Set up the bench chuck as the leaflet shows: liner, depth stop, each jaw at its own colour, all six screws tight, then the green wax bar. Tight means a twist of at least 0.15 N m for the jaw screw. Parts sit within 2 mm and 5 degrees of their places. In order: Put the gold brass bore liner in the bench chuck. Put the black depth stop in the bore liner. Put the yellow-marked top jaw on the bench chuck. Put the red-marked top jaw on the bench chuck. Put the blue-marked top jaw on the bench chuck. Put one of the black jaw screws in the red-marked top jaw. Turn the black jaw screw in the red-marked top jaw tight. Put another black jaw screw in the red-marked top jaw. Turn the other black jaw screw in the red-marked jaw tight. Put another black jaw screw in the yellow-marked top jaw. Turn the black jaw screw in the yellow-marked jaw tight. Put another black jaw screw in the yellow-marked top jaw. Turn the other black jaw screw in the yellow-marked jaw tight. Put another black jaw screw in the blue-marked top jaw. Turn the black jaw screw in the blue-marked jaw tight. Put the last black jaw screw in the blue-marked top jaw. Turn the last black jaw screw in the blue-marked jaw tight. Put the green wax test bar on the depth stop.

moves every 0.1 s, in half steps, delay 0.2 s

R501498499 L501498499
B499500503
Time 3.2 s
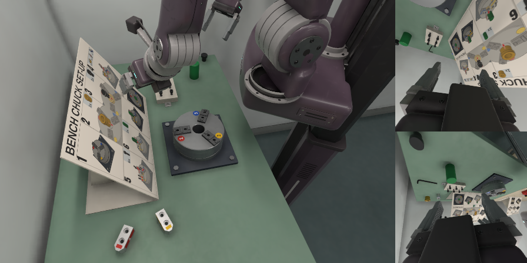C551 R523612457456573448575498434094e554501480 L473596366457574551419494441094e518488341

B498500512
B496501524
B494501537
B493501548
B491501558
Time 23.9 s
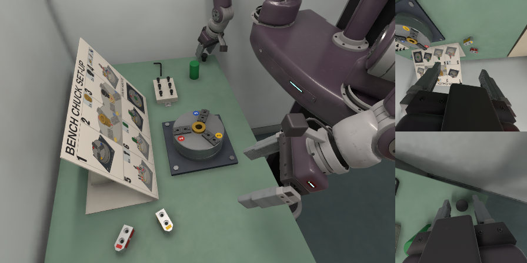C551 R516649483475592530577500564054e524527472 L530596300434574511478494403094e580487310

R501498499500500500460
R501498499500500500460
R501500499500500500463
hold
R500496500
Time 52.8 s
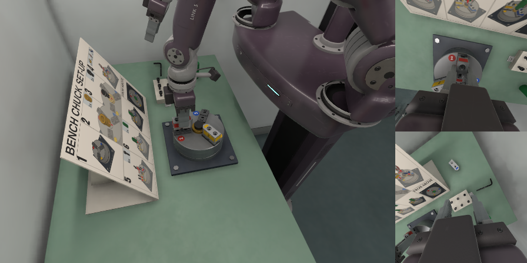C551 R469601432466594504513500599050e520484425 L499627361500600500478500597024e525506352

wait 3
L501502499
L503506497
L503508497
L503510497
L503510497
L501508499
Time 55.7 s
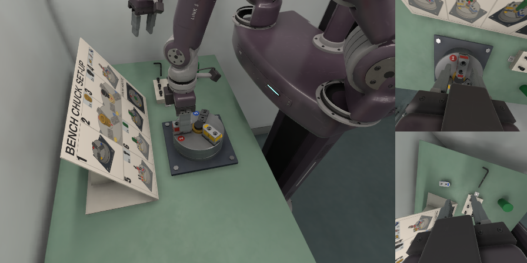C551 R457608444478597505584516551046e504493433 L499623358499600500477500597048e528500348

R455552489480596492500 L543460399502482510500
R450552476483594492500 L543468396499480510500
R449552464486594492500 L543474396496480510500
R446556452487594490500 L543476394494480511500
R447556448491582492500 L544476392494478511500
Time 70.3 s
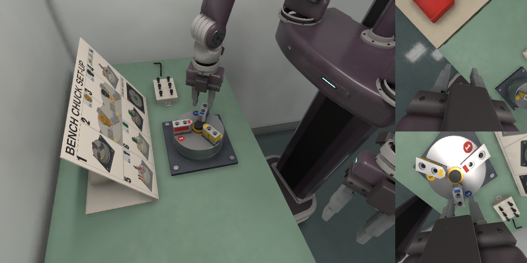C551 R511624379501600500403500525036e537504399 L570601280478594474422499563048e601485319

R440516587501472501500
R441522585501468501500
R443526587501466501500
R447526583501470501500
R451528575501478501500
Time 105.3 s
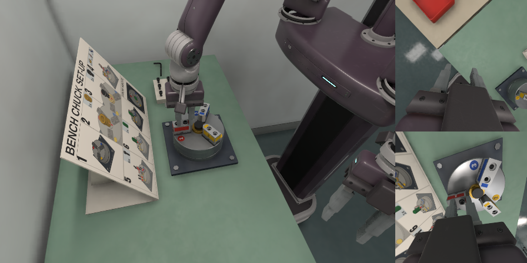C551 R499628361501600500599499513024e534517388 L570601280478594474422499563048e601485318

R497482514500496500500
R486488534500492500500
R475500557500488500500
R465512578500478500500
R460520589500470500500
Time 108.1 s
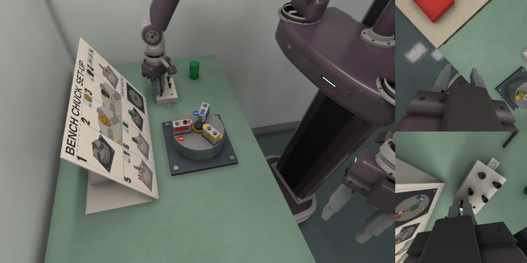C551 R474647415501600499561500579012e513532421 L570601280478594474422499563048e601484318

R503488500
R503480500
R503474500
R503472497500498500500
R507468484500486500500
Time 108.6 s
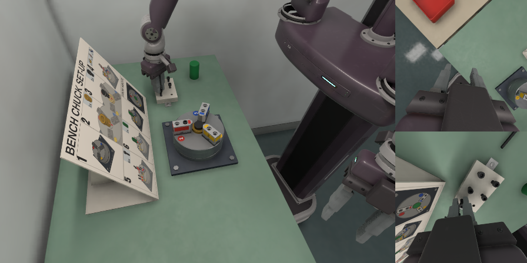C551 R474644415501600499561500579012e514530421 L570601280478594474422499563048e601484319

R512464467500470500500
R519458443500450500500
R528454423500434500500
R530454415500422500500
R532456413499412499500
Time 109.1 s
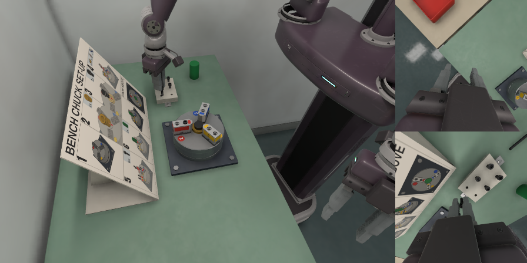C551 R477635406500600500536500593012e517523416 L570601281478594474422500563048e601484319

R532458413500406497500
R530460415499406499500
R530458412500404500500
R532458411500406500500
R532460411499412499500
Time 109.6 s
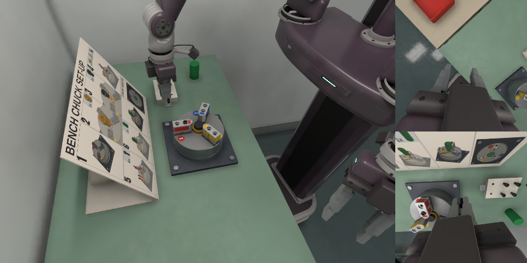C551 R484624383500600500456500590012e525515404 L570601280478594474422500563048e602484319

R530466418499424499500
R526474428499438499500
R522484440499454499500
R514498460500470500500
R508510480499484501500
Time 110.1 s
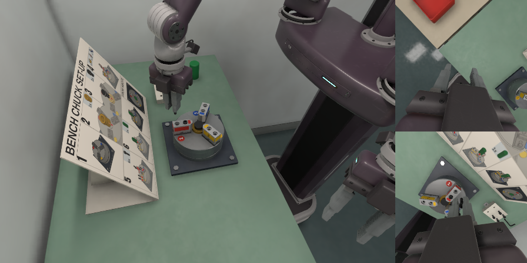C551 R492615360501600500407501536012e534512391 L570601280478594474422499563048e601484319

R504512493
R503510500
R500504503500500500500
R500500503
hold
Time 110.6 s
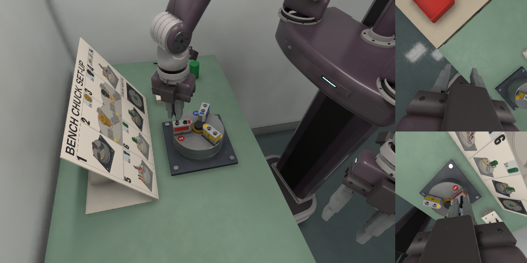C551 R493618357501600500404501529012e534513389 L570601280478594474422499563048e601484319

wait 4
R503500503
R501504504
R501508504
R501510504
R501510504
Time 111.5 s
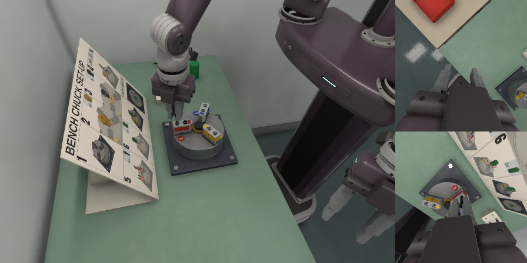C551 R493619357501600500404500529012e533514389 L570601280478594474422499563048e601484318

R501510504
R500510503
R501510501
R501510501
R501510501
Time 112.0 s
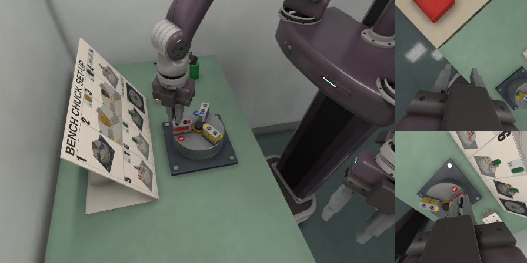C551 R493622358501600500404501529012e532516388 L570601280478594474422499563048e601484318

R501510501
R501510501
R501508501
R500508503
R500510503
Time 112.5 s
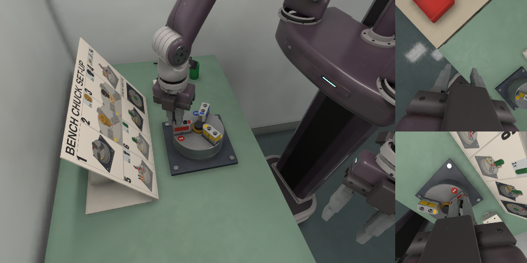C551 R493625357501600500404501529012e532518388 L570601280478594474422499563048e601484318

R503510503
R503510503
R501508501
R501498501
hold
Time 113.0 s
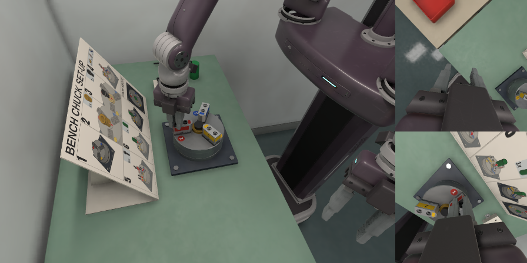C551 R493628358501600500404500529012e531520387 L570601280478594474422499563048e601484318

hold
hold
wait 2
R501498501499506499500
R500498503499532499500
R496498504500566500500
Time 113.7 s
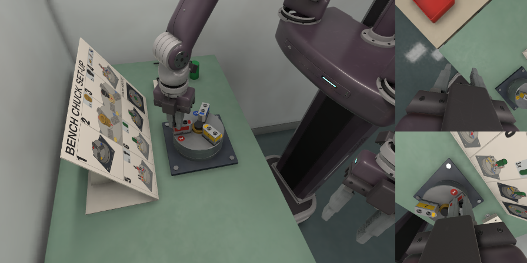C551 R493628358501600500405501531012e531520387 L570601280478594474422499563048e601484319

R496498507500594500500
R494498509500610500500
R496500510500618500500
R499500510500620500500
R500500511500622500500
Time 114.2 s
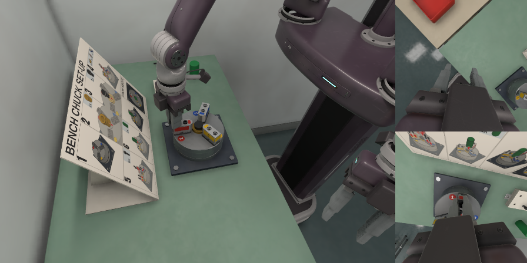C551 R492628359501600500461501592012e530520388 L570601280478594474422499563048e601484318

R503500511500620500500
R504500510501620499500
R504500510501612499500
R504500507500570500500
R501500504500526500500
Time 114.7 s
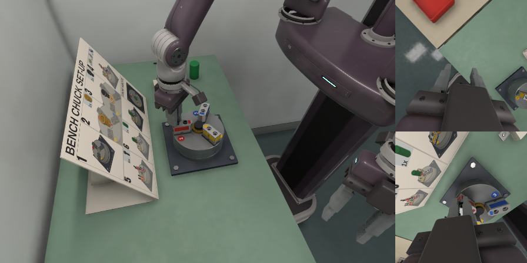C551 R492628361501600500565499576012e530519389 L570601280478594474422499563048e601484318

hold
hold
R499498501500466500514
R497498497499430501504
R497498494499404501500
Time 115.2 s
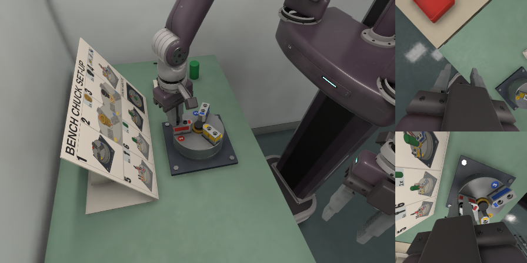C551 R492628361501600500566499575025e530519389 L570601280478594474422499563048e601485318

R499496493500388500500
R501496493500382500500
R503498494499378501500
R504498493499380501500
R506498494501380501500
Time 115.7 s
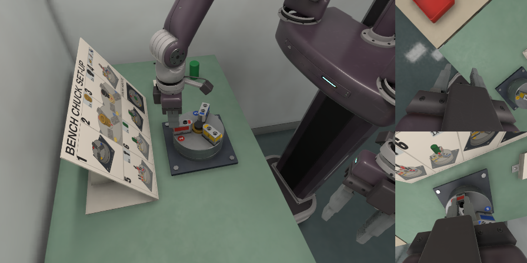C551 R492628359501600500471501596016e530520388 L570601280478594474422499563048e601484319

R507498496501380501500
R508496497499388501500
R507496499499428501500
R504498501500474500500
hold
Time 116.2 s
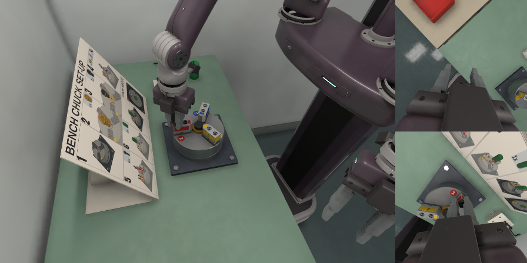C551 R493627357501600500406501533016e531520388 L570601280478594474422499563048e601484319

hold
R499500504500534500484
R496498504500570500500
R496498507500598500500
R494498509500614500500
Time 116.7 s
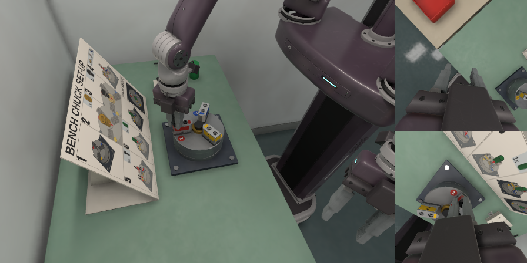C551 R493627358501600500414501551012e531520388 L570601280478594474422499563048e601484318

R497498511500618500500
R497498511500620500500
R500498511500620500500
R503498511500622500500
R506498511499620499500
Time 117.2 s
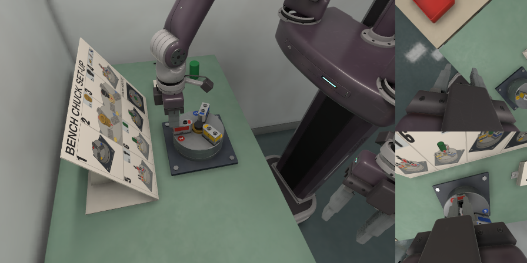C551 R492627359501600500495500600012e530520388 L570601280478594474422499563048e601484318

R506498511499612499500
R504498507501570499500
R501498504501526499500
R501498501500504500500
hold
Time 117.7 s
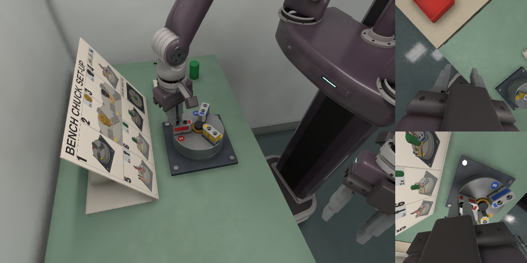C551 R492628361501600500573499568012e530519389 L570601280478594474422499563048e601484318

hold
R500498500500466500514
R497496497499430501504
R497496494499404501500
R497498494500388500500
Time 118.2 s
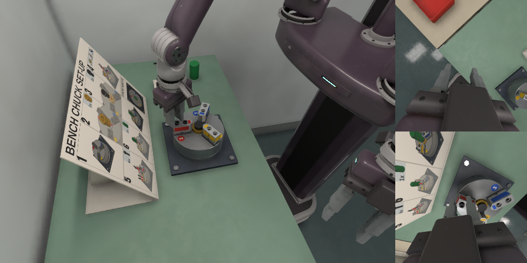C551 R492627361501600500554499584026e530519389 L570601280478594474422499563048e601484318

R500498494500380500500
R504500493500378500500
R506500494499380501500
R506500494499380501500
R508500494500380500500
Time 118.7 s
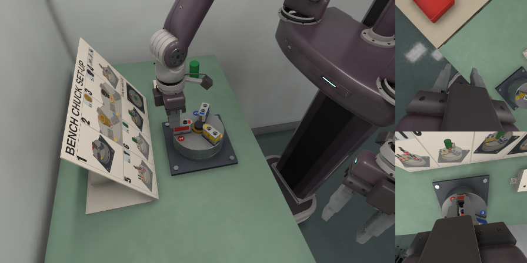C551 R492627359501600500451501587016e530520388 L570601280478594474422499563048e601484319

R510500496501386501500
R506500500499428501500
R501498501500474500500
hold
R501498501
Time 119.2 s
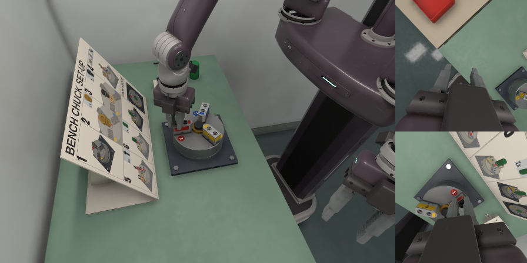C551 R493628357501600500404501529016e531520387 L570601280478594474422499563048e601484318

R501498501499506501484
R500498503499534501500
R497498506500566500500
R496498507501594499500
R496498510500612500500
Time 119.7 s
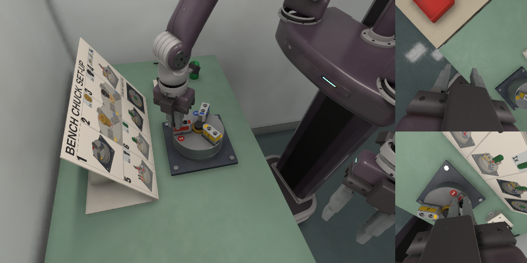C551 R493628358501600500415500552012e531520387 L570601280478594474422499563048e601484318

R497498511500618500500
R499498513500620500500
R502498513499622499500
R504498513500620500500
R506498511500622500500
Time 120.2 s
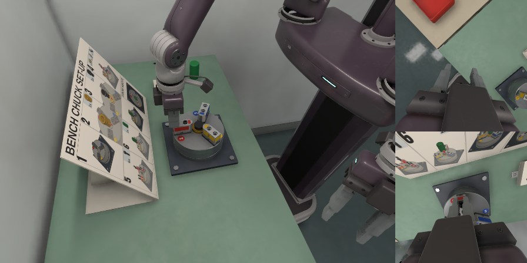C551 R491628359501600500494500600012e530520388 L570601280478594474422499563048e601484319

R507498510500612500500
R504498507499570499500
R504498504499528499500
hold
hold
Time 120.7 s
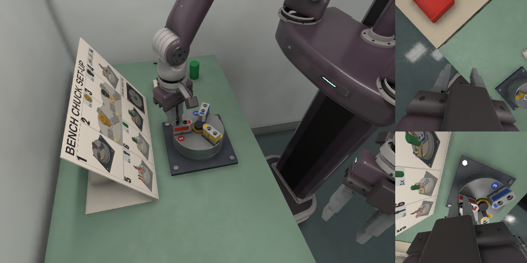C551 R492628361501600500574500568012e530519390 L570601280478594474422499563048e601484319

R500498500500466500515
R499496499500430500504
R497496494501402501500
R497496492501386501500
R500498492500380500500
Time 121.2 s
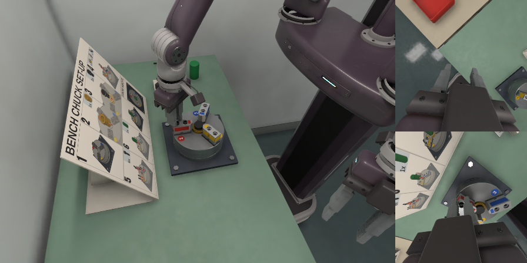C551 R492628361501600500538500592016e530520389 L570601280478594474422499563048e601484319

R501498493500378500500
R504500493500378500500
R506500494500380500500
R510500496499380501500
R508500497499388501500
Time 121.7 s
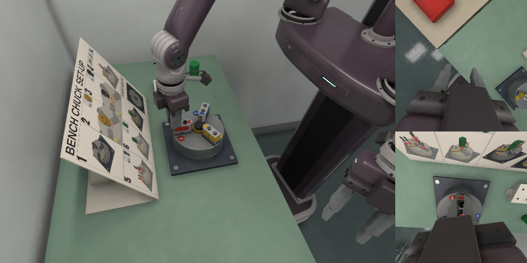C551 R492628358501600501433500575016e531521388 L570601280478594474422499563048e601484318

R506498500500428500500
hold
R501498501500496500500
hold
hold
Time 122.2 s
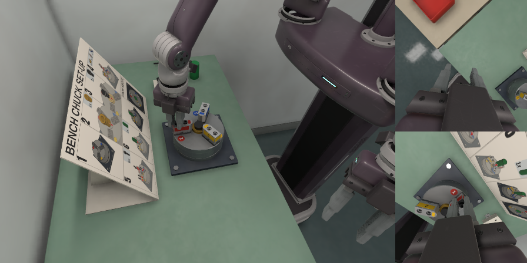C551 R493628357501600500404501529016e531520387 L570601280478594474422499563048e601484318

R499498504500534500484
R497498506500570500500
R496498507500596500500
R496500510500612500500
R497500511500620500500
R499500513500620500500
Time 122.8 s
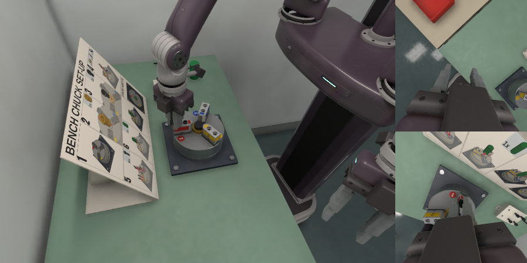C551 R492628358501600500434500575012e531520388 L570602280478594474422499563048e601484318

R502500513500620500500
R502500513500622500500
R504500513499622499500
R506500511499612499500
R504498507500570500500
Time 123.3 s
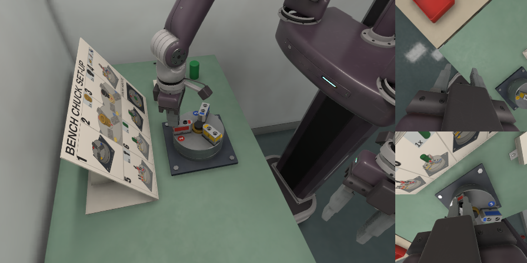C551 R492628360500600500528500596012e530520389 L570601280478594474422499563048e601484318

hold
hold
R501498504500500500500
R500498503500494500514
R500498500500466500503
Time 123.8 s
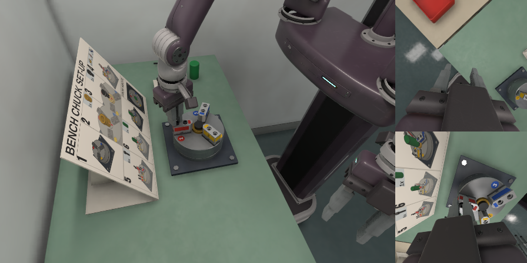C551 R492628361501600500573500568012e531519390 L570601280478594474422499563048e601484318

R499496499500434500500
R499496496500406500500
R499498493500388500500
R500498492500380500500
R501498493499378501500
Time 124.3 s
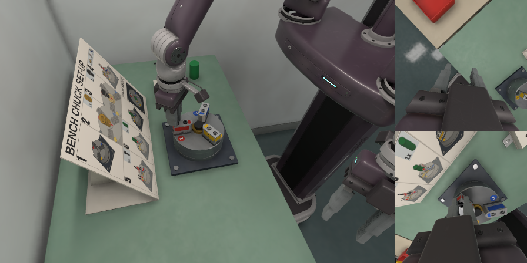C551 R492628360501600500528500596015e530520389 L570601280478594474422499563048e601484319

R504498493499380501500
R506500494500380500500
R507500496501380501500
R508500497499388501500
R507498499500428500500
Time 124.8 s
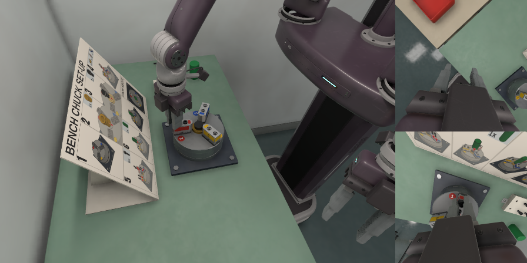C551 R492628358501600500418500558015e531521388 L570601280478594474422499563048e601484319

hold
hold
hold
R499500504499534501485
R497500506499570501500
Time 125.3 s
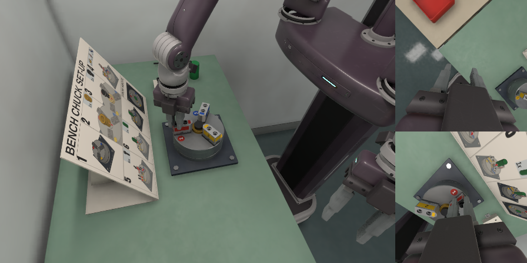C551 R493628357501600501404501529015e531520387 L570601280478594474422499563048e601484318

R496498507499598499500
R494498509499612499500
R496498510500618500500
R497498511500620500500
R500498511500620500500
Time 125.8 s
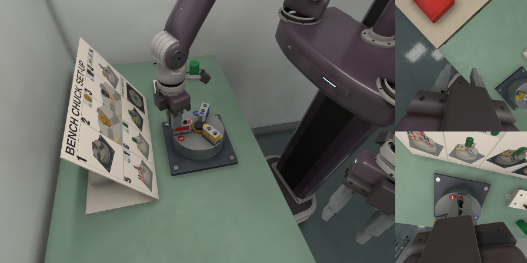C551 R492628359501600500452501588012e531520388 L570601280478594474422499563048e601484318

R502498513500620500500
R504498513500622500500
R506498511499614499500
R504498507499570499500
R501498504500526500500
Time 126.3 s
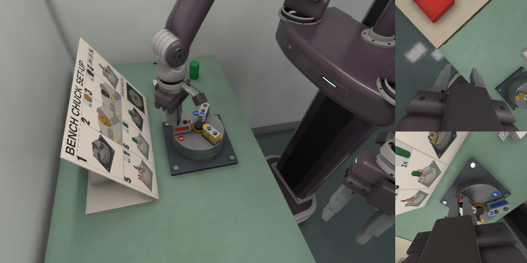C551 R492628361500600500558500582012e530520389 L570602280478594474422499563048e601484318

hold
hold
hold
hold
R499496501500466500514
R499496499500430500503
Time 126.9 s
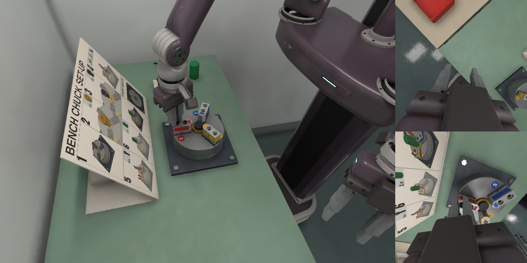C551 R492628361501600500573500568012e530519389 L570601280478594474422499563048e601484318

R499496496500404500500
R499498493500390500500
R501498493500380500500
R501498493499378501500
R504498493499378501500
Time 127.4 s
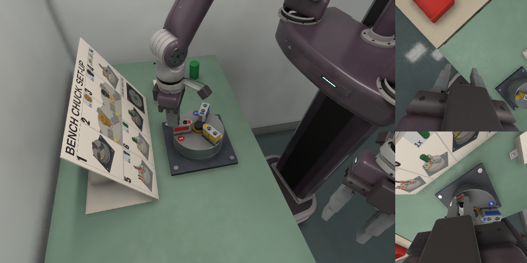C551 R492628360501600500506500600015e530520389 L570601280478594474422499563048e601484319

R506500494501380501500
R507500496501380501500
R508500497500388500500
R507500499500428500500
hold
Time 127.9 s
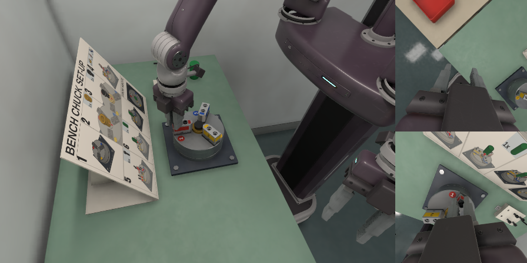C551 R493628358501600501413500549015e531521388 L570601280478594474422499563048e601484319

hold
hold
R499498504497534500485
R497498506497570500500
R496498507500596500500
